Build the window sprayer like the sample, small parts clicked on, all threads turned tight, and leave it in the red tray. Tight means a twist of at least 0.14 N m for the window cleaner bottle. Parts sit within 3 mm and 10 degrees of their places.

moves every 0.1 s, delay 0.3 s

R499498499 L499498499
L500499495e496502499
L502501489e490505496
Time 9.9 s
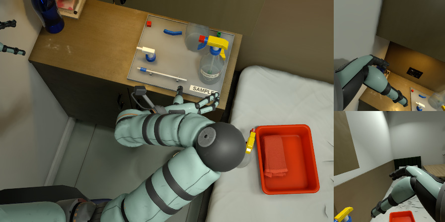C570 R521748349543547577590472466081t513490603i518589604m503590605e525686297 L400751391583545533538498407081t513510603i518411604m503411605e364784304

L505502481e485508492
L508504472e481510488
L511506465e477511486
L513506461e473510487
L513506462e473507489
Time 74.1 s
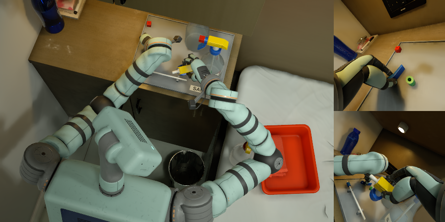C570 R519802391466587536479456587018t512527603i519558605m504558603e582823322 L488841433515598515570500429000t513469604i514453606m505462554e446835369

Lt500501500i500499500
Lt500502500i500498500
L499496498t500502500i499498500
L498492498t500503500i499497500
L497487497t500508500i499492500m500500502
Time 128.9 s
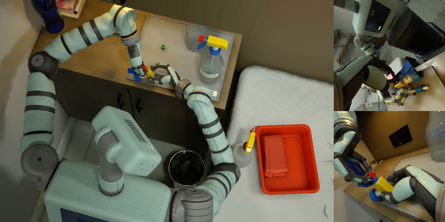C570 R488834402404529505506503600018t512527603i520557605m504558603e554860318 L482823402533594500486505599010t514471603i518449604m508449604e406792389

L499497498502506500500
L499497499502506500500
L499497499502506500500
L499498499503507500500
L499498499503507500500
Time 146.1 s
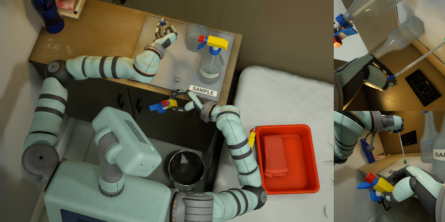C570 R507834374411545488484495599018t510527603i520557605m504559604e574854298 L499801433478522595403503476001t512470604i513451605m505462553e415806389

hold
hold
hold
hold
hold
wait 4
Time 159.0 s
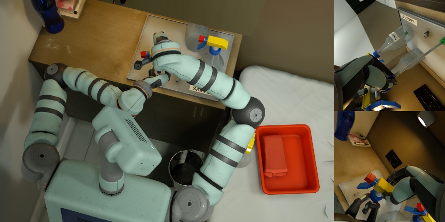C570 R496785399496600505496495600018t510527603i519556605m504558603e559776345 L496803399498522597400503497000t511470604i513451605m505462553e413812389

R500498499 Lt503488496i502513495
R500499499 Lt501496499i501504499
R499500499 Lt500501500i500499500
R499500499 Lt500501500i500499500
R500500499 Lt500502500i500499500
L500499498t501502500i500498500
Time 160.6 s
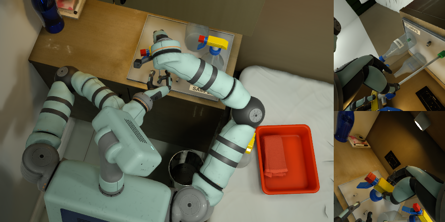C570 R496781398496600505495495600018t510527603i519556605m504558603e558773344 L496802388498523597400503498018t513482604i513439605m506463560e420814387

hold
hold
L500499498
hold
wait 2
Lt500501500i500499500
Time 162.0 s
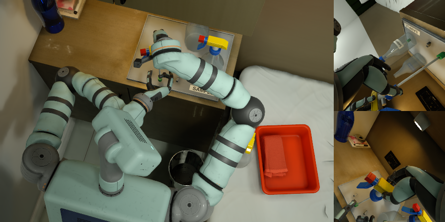C570 R496781398496600505495495600018t510527603i519556605m504558603e558773344 L496802388498523597400503497046t513496605i515422607m504454591e421814387

hold
Lm500497500
hold
R502498497502499502500 L497494498498500498500t500495501i500506501m500507500
R507498495505497505500 L492487497495501493500t500489501i500511501m500512500
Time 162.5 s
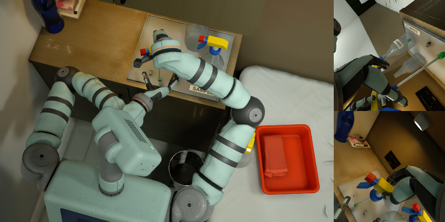C570 R496781398496600505495495600018t510527603i519556605m504558603e558773344 L496802388498523597400503497081t512510603i518411604m504411605e421814387

R515499491508496511500 L485479497492504487500t500492501i500511500m500512500
R524500485510496518500e539542482 L478471498487506482500t500495500m500505500
R532502479512498523500e544549471 L474467501482507479500t500495500i500501499m500504500
R539504475511502526500e547551457 L474468504480508477500t500496500m500502500
R544505472508508527500e543545446 L476472507478508477500t500491501i500504501m500504500
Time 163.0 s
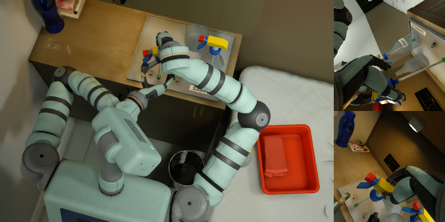C570 R499781397486598512493487599018t510527603i519556605m504558603e565779341 L493797387504530595401514500068t513502605i518423606m504421605e417814388

R549507472504514525500e538537438 L477477513476507478500t500486500i500509500m497515500
R546506474501517522500e528525439 L482484517475508479500t501484499i500511500m498509499
R543505479499519519500e519514445 L487490520474508480500t500505499i500497499m499499500
R536503484498518515500t500528486e512507456 L491495523473507481500
R526502489498514510500 L495501526472506483500i500492500
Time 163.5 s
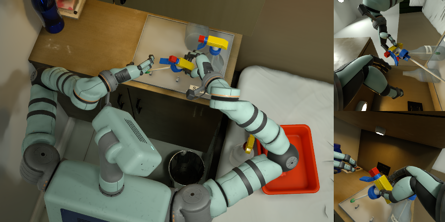C570 R520783384446577533514469594018t517527604i519559605m504556603e589803315 L481783390536557574415553500053t513492605i518428606m504425605e399817387

R515500494498508505500 L499505528472506484500t500505500
R505499497499503502500t501529486 L503509529471505484500
L507512530470504485500
L512515531470503486500
R500498499 L516517531470502486500e524518493
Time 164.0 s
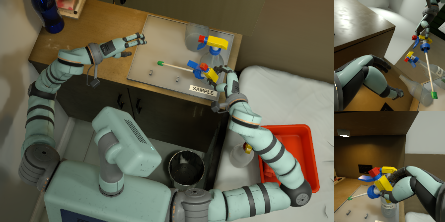C570 R537785377440564548545478586018t516527604i519558605m504556603e596806294 L478782402566568532437573475059t513496604i518424605m503425605e395831382

L519519531470500487500e527516493
L523520532470499488500e528511494
L527520531470497488500
L530520529469495488500
L533520528469494488500
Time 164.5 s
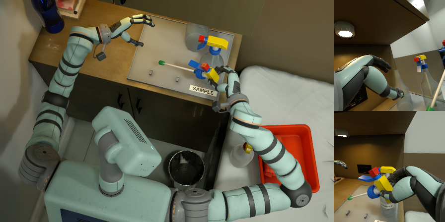C570 R537785377440564548546479586018t516527604i519558605m504556603e596806294 L486791419584553490454562437060t513497604i518424605m503425605e405841378

L535520527471494488500
L536517524473493489500
L531513518477493492500e523493498
L522508511484494495500e511492502
L513504506491495497500e505494503
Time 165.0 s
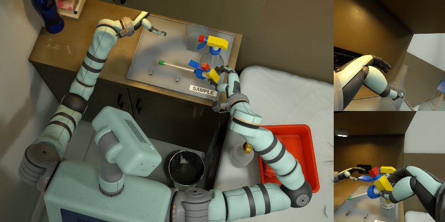C570 R537785377440564548546479586018t516527604i519558605m504556603e596806294 L504802436595519475470524408060t513497604i518424605m503425605e422843375

hold
L500498499499499500500
hold
hold
L504498498
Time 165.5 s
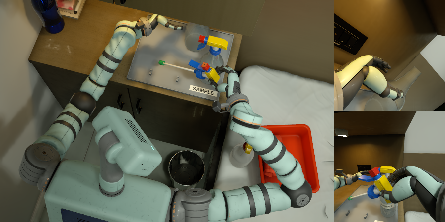C570 R537785377440564548546479586018t516527604i519558605m504556603e596806294 L515807442598503480480500402060t513497604i518424605m503425605e428840375

L509497497
L515497495e507492502
L520497494e506488504
L519498494500500501500e505487505
L516499495e505489505
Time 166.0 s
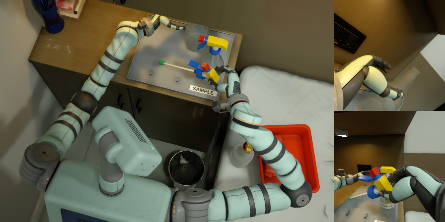C570 R537785377440564548546479586018t516527604i519558605m504556603e596806294 L517807442598503480480499402060t513497604i518424605m503425605e429840375

L511499497e505492503
L507498497
hold
hold
hold
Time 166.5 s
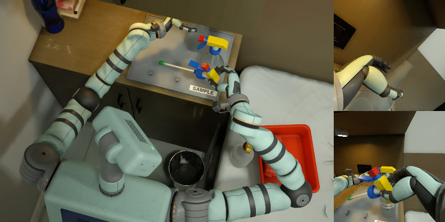C570 R537785377440564548546479586018t516527604i519558605m504556603e596806294 L527807440598504480480499402060t513497604i518424605m503425605e432835377

hold
hold
hold
L498497499
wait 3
Lt500487500i500513500m500511500
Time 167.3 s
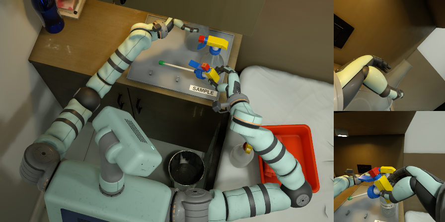C570 R537785377440564548546479586018t516527604i519558605m504556603e596806294 L528807440598504480480499402060t513497604i518424605m503425605e432834377

Lt499480500i501510501m500508502
Lt500475498i502515499m500515497
Lt502473494i501515498m500514496
Lt502473492i500515497m500514496
Lt501473491i499515497m500514496
hold
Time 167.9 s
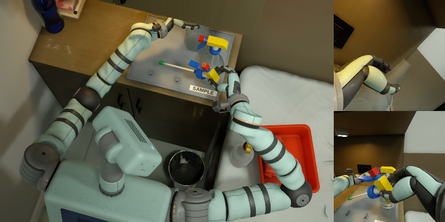C570 R537785377440564548546479586018t516527604i519558605m504556603e596806294 L528807440598504480480499402035t512481605i519435606m503433606e432834377

Lt500473490i499514496
Lt500473490
Lt499473490
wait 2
R496500500503499497500 L498495499
R492502501508497493500 L498490499
R487503502513494488500 L496484500501501501500
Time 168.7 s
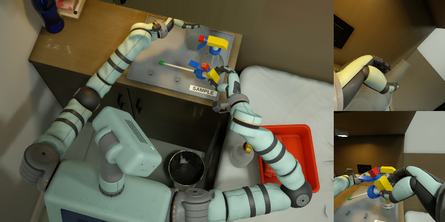C570 R537785377440564548546479586018t516527604i519558605m504556603e596806294 L528807440598504480480499402030t511479605i520439605m502435605e432834377

R483504502517491483500 L493479501502502504500
R481505502519490479500e490535517 L486479503506505509500
R480505503519489477500 L478481507511508514500
R480504504518489476500 L468486511516509516500
R481503503518489475500 L460491512520510516500
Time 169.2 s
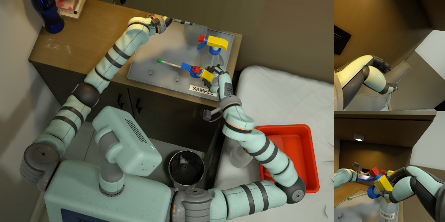C570 R532787379448565556529451582018t516527604i519558605m504556603e594815298 L526800441597510478478501403030t508479604i520440605m502434605e432830379

R481502503516489474500 L455498510522509513500
R482502503515489473500 L452503508524507509500
R482501504514489473500 L450508505525504506500
R483500504512489472500e499490511 L450511500524502503500
R483499503511489472500 L450514496523501500500
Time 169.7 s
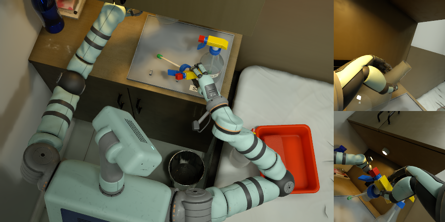C570 R522790381467564569482424562018t516527604i519558605m504556603e590825304 L506798447585544473459525412030t508479604i520440605m502434605e421819386

R484498502510489472500 L451516492522500499500
R485497502509488471500 L454516490520498498500
R486496503509488471500 L460515490517497497500
R486496502508488471500 L470512491513498498500
R487496502507487471500e494477518 L480507493508499499500
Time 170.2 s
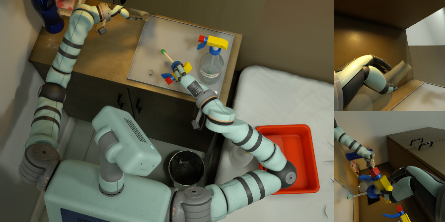C570 R514791384485561578431437536018t516527604i519558605m504556603e590818309 L479806446583555495456559432030t508479604i520440605m502434605e402834382

R488495501506486471500e492478519 L490503496504499499500
R488494500505486471500e490479521 L498500498501500499500
R489494500505486471500
R489494500505485472500
R489493499504484472500 L499498499
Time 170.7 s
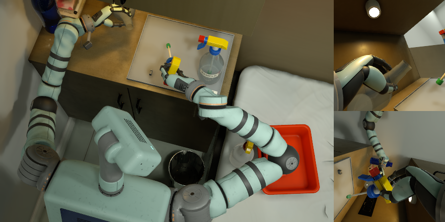C570 R507789386497554584402482508018t516527604i519558605m504556603e588803317 L467811444585553508460572443030t508479604i520440605m502434605e393845374

R490492499504484472500
R491491498504483473500
R492491497504482473500
R492491497503482474500
R492491497503481475500
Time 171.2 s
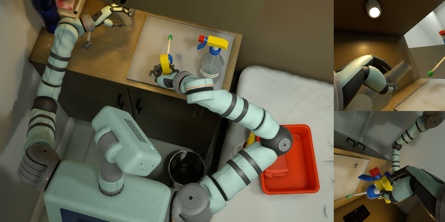C570 R501786386498547588409536479018t516527604i519558605m504556603e581790328 L467811444585553507460572442030t508479604i520440605m502434605e393845374

R493490496504480475500
R494490495504479476500
R494490494503479477500
R495489494503478477500
R495489494504477478500
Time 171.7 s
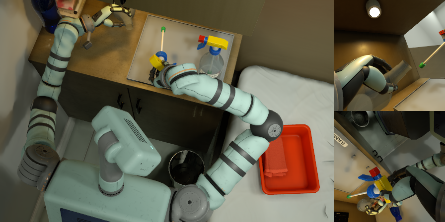C570 R497782385487544589451575456018t516527604i519558605m504556603e571778335 L467811444585553507460571442030t508479604i520440605m502434605e393845374

R496490493504476479500
R496490493503477481500
R497490494503479484500
R497492494503483488500
R498494495502489492500
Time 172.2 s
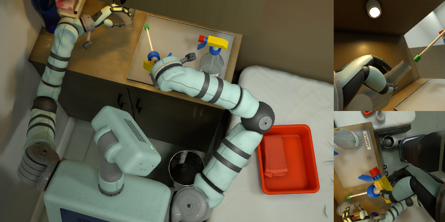C570 R493777382468548582508587452018t516527604i519558605m504556603e564769338 L467811444585553507460572442030t508479604i520440605m502434605e393845374

R500496497501495496500
hold
hold
R500499499
hold
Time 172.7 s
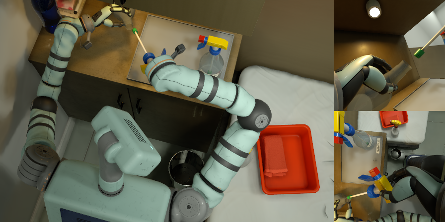C570 R492774380458552575533585460018t516527604i519558605m504556603e560765339 L467811444585553507460571442030t508479604i520440605m502434605e393845374

L501498498
L502498498
hold
R501499499
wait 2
R500498498
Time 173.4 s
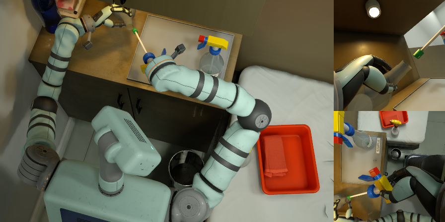C570 R492775380458552575533585459018t516527604i519558605m504556603e560765339 L467811444585553507460571442030t508479604i520440605m502434605e393845374

R501497496500499500500 L501497496500499501500
R503495492 L503495491499497501500
R504493489501499500500 L505494488498495502500
R504493488501498500500 L505493487498495502500
R503495491 L504493488498496501500
R501497496500499500500 L503495491
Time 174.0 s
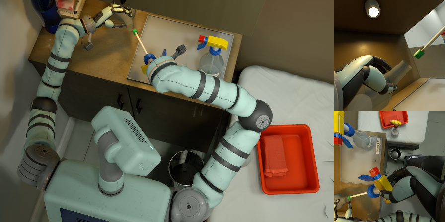C570 R493774379458552574533585460018t516527604i519558605m504556603e561765338 L468811442584553508461571441030t508479604i520440605m502434605e392846373

R499499500 L502495493
R499500502 L502495493
R499500501 L502495493
R499500501 L502494493
R499500501 L502494492
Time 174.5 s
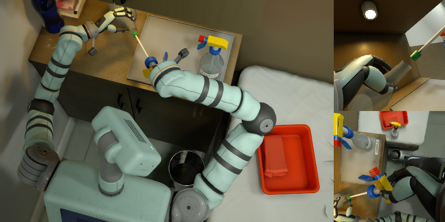C570 R494772376456551574534586461018t516527604i519558605m504556603e563764336 L470808437582555512463568437030t508479604i520440605m502434605e390846372

R499500501 L503494492
R499500502 L504493490
R499501503 L504492487
R498502504 L505490484e505502500
R497502505 L507489482
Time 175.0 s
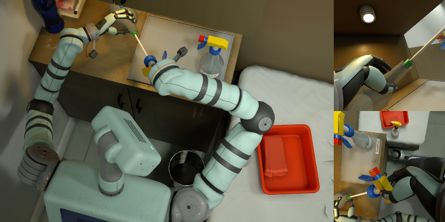C570 R493773377456551574534586461018t516527604i519558605m504556603e562765337 L471806434583555512463568437030t508479604i520440605m502434605e390846372

R497502506 L508488481
R498502506 L507487480
R497503506 L507487479
R497503506 L508487478
R498502506 L508487479
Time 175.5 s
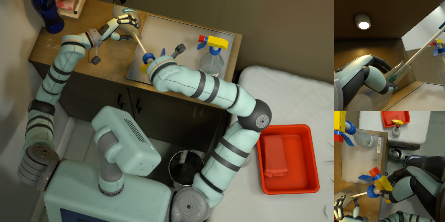C570 R492775381456551574534585461018t516527604i519558605m504556603e561767339 L474802425583555512463568437030t508479604i520440605m502434605e391846373

R498502505 L507488482
R498501504 L505489485
R498500502 L504492487
R498500501 L503494490
R499500501 L502495494
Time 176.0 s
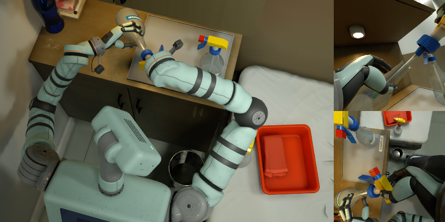C570 R490778385456551574534585461018t516527604i519558605m504556603e559769342 L478795415582555512463568437030t508479604i520440605m502434605e392844374

L501496496
hold
hold
hold
hold
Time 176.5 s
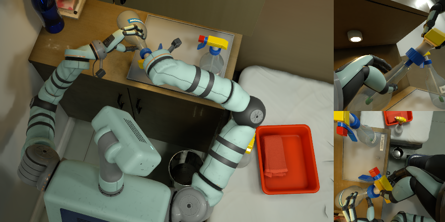C570 R490778386456551574534586461018t516527604i519558605m504556603e558770343 L480793411583555512463568437030t508479604i520440605m502434605e393843375

L500498499501501500500
R500499500501501500500
R499500502e497507505 L500498498501501499500
R498501503
R497502504 L500499499
R498501504
R498501504
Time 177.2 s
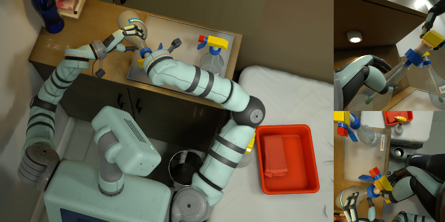C570 R489779387457551575534586461018t516527604i519558605m504556603e557771343 L480793411583555511463569438030t508479604i520440605m502434605e393844375

R498502504
R498502504
R499501503 L500498499
R499500502
R499499501
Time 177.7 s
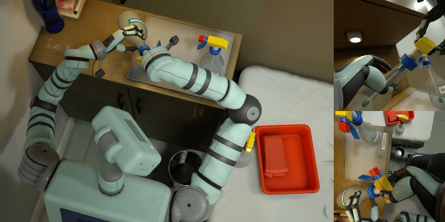C570 R488780390457551574534586461018t516527604i519558605m504556603e556773345 L480793411583554511463569438030t508479604i520440605m502434605e393844375

hold
hold
R500499498
R500499498501500500500
hold
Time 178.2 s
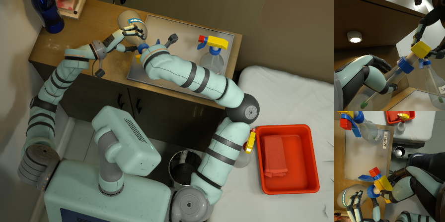C570 R487781392457551574534586461018t516527604i519558605m504556603e555773346 L480793411583554511463569438030t508479604i520440605m502434605e393844375

R501499499500499501500
R501498499
R501497499499499500500
R500497499498500499500
hold
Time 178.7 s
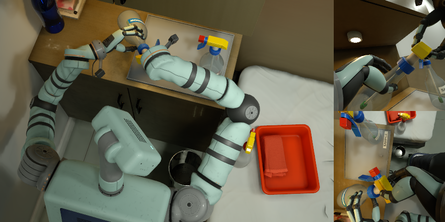C570 R488782392456550574534586462018t516527604i519558605m504556603e555774346 L480793411583554511463569438030t508479604i520440605m502434605e393844375

R499498499500501499500
R499498499500502499500
R499499498501502499500
R499499497502502500500
R500499498503501501500
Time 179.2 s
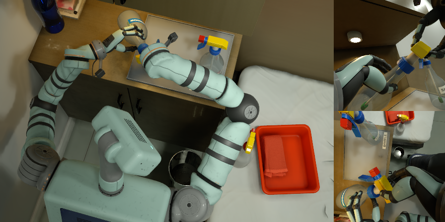C570 R487781392457552574534585460018t516527604i519558605m504556603e554773346 L480793411583554511463569438030t508479604i520440605m502434605e393844375

R501500498503499502500
R502499498502498502500
R502499500500497501500
R501498500498497501500
R501497500497498500500
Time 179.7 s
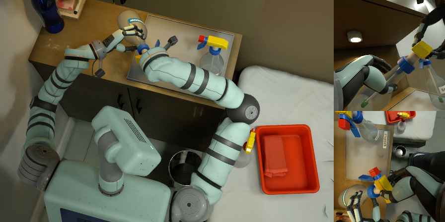C570 R487782391457549576533587463018t516527604i519558605m504556603e555774346 L480793411583554511463569438030t507479604i520440605m502434605e393844375

R500497501497499499500
R499497500497501498500
R498497499498503497500
R497498499500504498500
R499499498502502500500
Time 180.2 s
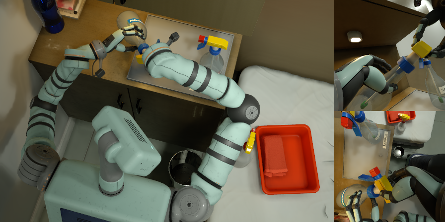C570 R488781392455552572534585460018t516527604i519558605m504556603e555774346 L480793411583554511463569438030t508479604i520440605m502435605e393844375

R501501499503499502500
hold
R500500501501499500500
R499500502
hold
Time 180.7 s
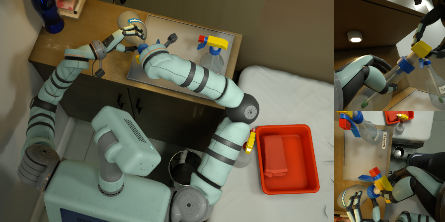C570 R487781392457551574534585460018t516527604i519558605m504556603e554773346 L480793411583554511463569438030t508479604i520440605m502434605e393844375

R499500501
hold
hold
R500499500497505508500
R500499500494510517500
R501499500491515526500 L501497496
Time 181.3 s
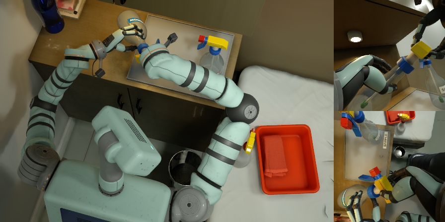C570 R487782392457551574534586461018t516527604i519558605m504556603e554773346 L480793411583554511463569438030t507479604i520440605m502434605e393844375

R502499500488519534500
R502499500486520537500e516538499
R501499500486520537500 L501497497
R501498499486521537500 L501497497
R502499499486521537500
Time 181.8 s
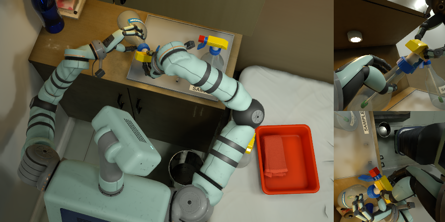C570 R488781392455544578483581444018t516527604i519558605m504556603e560781346 L480793411583555511463569438030t507479604i520440605m502434605e393844375

R502499499486521537500
R501499500486521537500
R500499500487521537500
R500500499487521537500e504544488
R500500499486521538500
